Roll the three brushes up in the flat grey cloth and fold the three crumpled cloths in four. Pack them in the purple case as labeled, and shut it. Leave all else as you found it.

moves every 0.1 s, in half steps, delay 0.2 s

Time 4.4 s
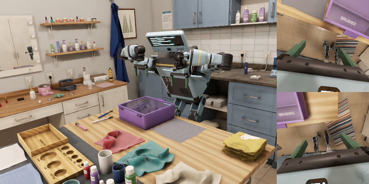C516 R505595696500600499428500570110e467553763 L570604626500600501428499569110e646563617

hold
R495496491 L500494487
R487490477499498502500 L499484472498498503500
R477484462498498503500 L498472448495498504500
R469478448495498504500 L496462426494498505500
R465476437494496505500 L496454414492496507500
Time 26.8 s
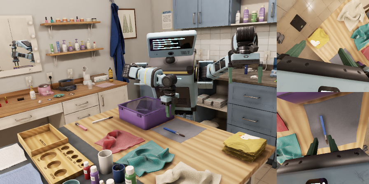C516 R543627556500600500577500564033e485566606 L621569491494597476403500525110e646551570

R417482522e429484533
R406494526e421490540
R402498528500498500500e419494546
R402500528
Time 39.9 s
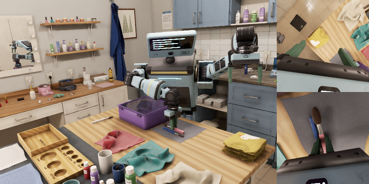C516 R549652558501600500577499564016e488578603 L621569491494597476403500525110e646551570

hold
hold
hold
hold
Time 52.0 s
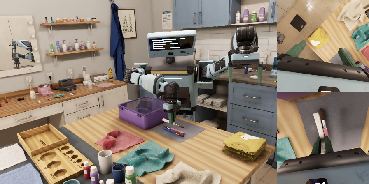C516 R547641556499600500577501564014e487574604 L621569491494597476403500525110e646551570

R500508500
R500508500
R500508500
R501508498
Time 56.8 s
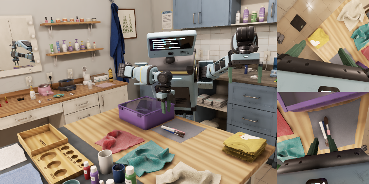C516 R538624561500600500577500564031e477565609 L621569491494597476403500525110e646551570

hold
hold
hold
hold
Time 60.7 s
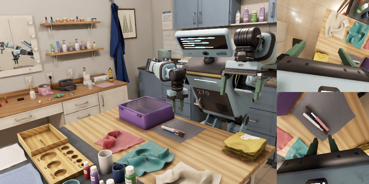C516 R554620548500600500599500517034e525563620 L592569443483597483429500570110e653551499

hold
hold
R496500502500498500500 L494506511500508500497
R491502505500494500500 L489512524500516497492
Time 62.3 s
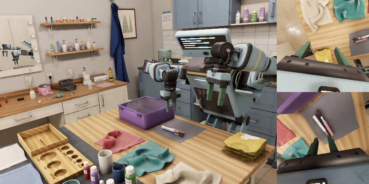C516 R544621554500600499593500536031e520565628 L579584472486599492485506599081e657557495

R481502511500488500500 L476528554501534493500e480502503
R480502513500488500500 L474528556499534494495e479498504
R480504513500490500500 L476526554499534494500
R480504513502490501500 L476528554501536493495
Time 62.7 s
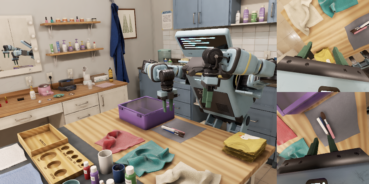C516 R540622557500600499590500544031e518566631 L574590484489599496512506599070e653559495

R481502511502488501500 L474526553501536493500
R480502510501488498500 L474528553501534496495
R479504511501488498500 L476528554501534496500
R480504513500490500500 L476528554499536494494
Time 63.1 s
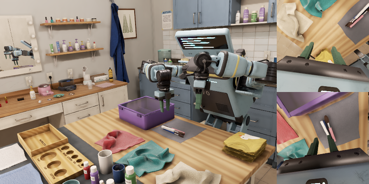C516 R536622559499600500586501551031e516567634 L568596496493600498538505593060e647560496

R483502512500490500500 L476528554499536494500e466502511
R481502511500488500500 L477530553501534493495
R481506508500488500500 L476536550501534493500
R482512507500490500500 L475544549499532494494
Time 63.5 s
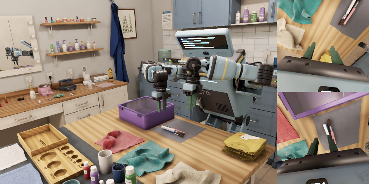C516 R532623562500600500582500558031e514568637 L563602508496600499561503579049e640562498

R483518502500494500500 L477556546500520497500
R486522499 L479568544500508500494
R488526496 L479582540e474532505
R489530494 L479586537e472534506
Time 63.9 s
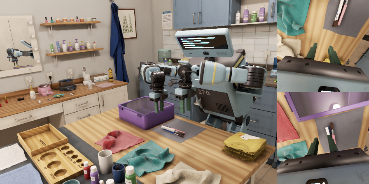C516 R527626563500600500577500564031e513571639 L557613519500600500577500564033e631567500

R489526494 L484572531e478528506
R492518497 L490552523
R497510498 L494528511
L498510503500500500497
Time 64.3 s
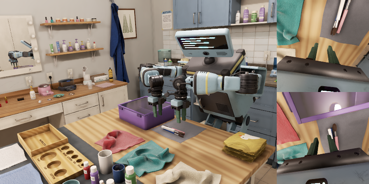C516 R525631562500600500577500564031e513573638 L554629526500600500577500564032e627572501

hold
hold
hold
hold
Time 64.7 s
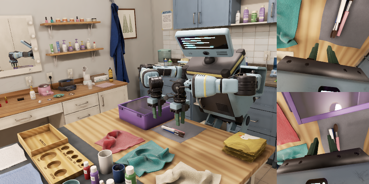C516 R525632562500600500577500564031e513574638 L553632528500600499577501564029e626574502

R500510500 L500510500
R500522500 L499522502
R497538500 L496538502501500498500
R496548499 L496548502
R496552499 L496552502
R497550500e498520499 L496552502502502501500
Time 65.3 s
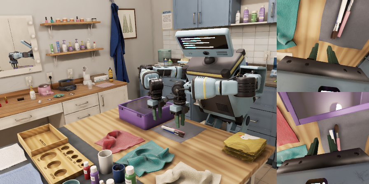C516 R524637562500600500577500564031e512576638 L553637528500600500577500564029e625576502

R502550501497500500500e497518500 L498550503e497520500
R505548504 L500548503500500500500
R505540506 L502538504
R504528505 L502528504
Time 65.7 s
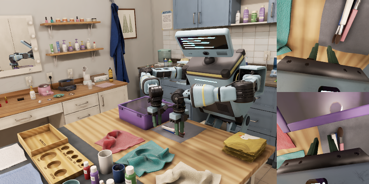C516 R524648562500600500577500564031e512581637 L552648528500600501577499564029e624582502

R502514504 L502514501
R502504501
hold
L500500500
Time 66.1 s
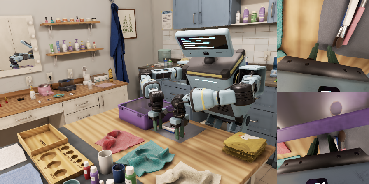C516 R525654563500600499577501564031e512584638 L552654529500600500577500564029e624585502

hold
R500504500 L500504500
R500506500 L500506500
R500508500 L500508500
R500506500 L500506500
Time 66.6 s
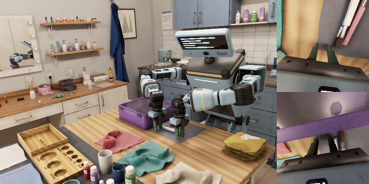C516 R525654563500600499577501564031e512584638 L552654529500600500577500564029e624585502

R500506500 L500506500
R500506500 L500506500
R500508500 L499506502
R500508500 L499506502
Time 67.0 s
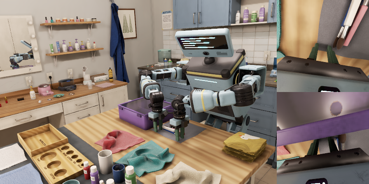C516 R525656563500600499577501564031e512585638 L552656529500600500577500564029e623586502

R500508500500500500497 L500508500
L500508500
L498506499
R500508500503500500497 L498506499500500500497
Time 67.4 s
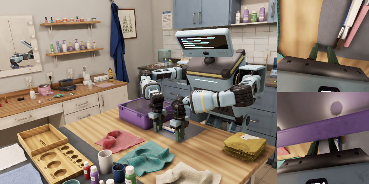C516 R525656563500600499577501564028e512585638 L552657529500600500577500564029e623587502

L500508500
hold
hold
R500506500
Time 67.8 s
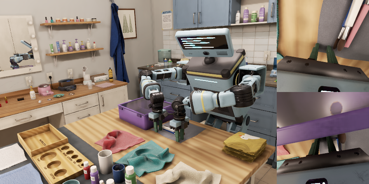C516 R525656563499600500577501564025e512585637 L552658529500600500577500564026e623587502

hold
R500506500500500500497 L500506500500500500495
hold
R499508502
hold
R499506502501500498496 L500506497500500500497
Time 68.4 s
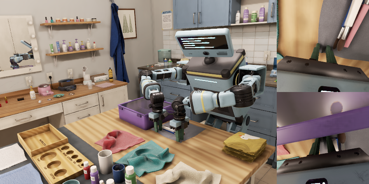C516 R525656562499600499577501564023e512585637 L552658529500600500577500564022e623587502

L500508497
R499508502501500498496 L501508498500500500495
hold
R499508502500500500496 L500506500500500500497
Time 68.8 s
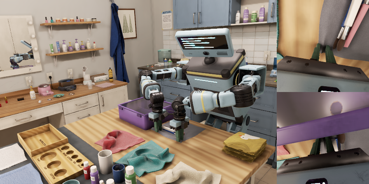C516 R525656562500600499577501564019e512585637 L552658529500600500577500564019e623587502

hold
R500508503501500498497 L500508497501500498497
hold
R499508502503500500497 L501508498500500500497
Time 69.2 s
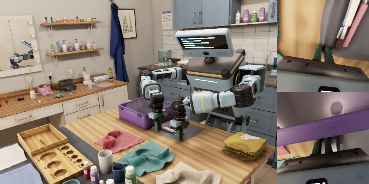C516 R525656562500600499577501564007e512585638 L552658529500600500577500564007e623587502

hold
R499508502500500500500
hold
hold
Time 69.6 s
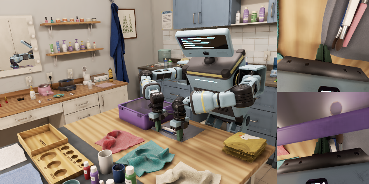C516 R525656563500600500577500564002e512585637 L552658529500600500577500564002e623587502

hold
L500506500
hold
L500508500
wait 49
R499504502 L501504498
R499500502 L501500498
R498494499 L500494500
R500488500503500500500 L500488500
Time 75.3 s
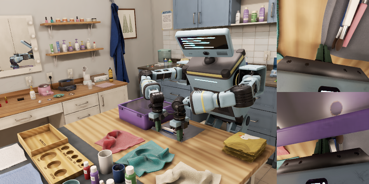C516 R525656563500600499577501564002e512585638 L552658529500600500577500564002e623587502

R500484500 L502484501
R502486501 L502484501
R502486501499500502500 L502486501497500500500
R500486503498500503500 L502486501496500502500
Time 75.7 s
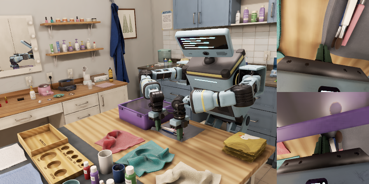C516 R525654563500600500577500564002e512584637 L552656529500600501577500564002e624587502

R502486504496500505500 L503486502496500505500
R505488504 L505488504496500505500
R505488504498500503500 L506488502496500505500
R506490505496500505500 L506490505496500505500
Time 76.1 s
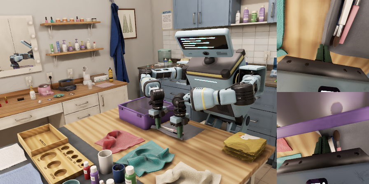C516 R525651563498600499577502564002e511582639 L553652530498600498577502564002e624585501

R506492505495500506500 L508492506496500505500
R507494508495500506500 L509492507496500505500
R509494507495500506500 L508494506495500506500
R509494507496500505500 L509494507495500506500
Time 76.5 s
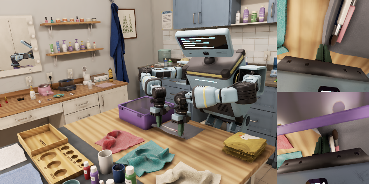C516 R527649564495600496577507564002e511581640 L554650531495600496577507564002e626583500

R509494507496500505500 L509496507495500506500
R509494507494500505500 L508496509496500505500
R510496510494500505500 L509496507495500504500e503488500
R510498510496500505500 L511498509495500504500
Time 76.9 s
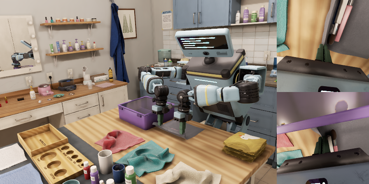C516 R529647566490599493576512564002e510579642 L556649532490599492576513563002e628582499

R511500509496500505500 L511500509496500505500
R509500507496500505500 L511500509496500505500
R509498507496500505500 L511498509496500505500
R510498510496500505500 L510498510496500505500
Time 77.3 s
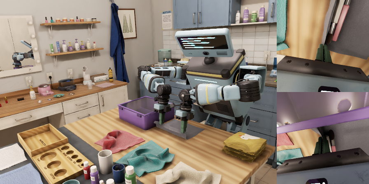C516 R531647568487598489576517563002e510578644 L558648534487598489576517563002e630580499

R510500510496500505500 L510500510496500505500
R509500507496500505500 L509500507496500505500
R508500506 L508500506498500503500
R506500505499500502500 L506500505498500503500
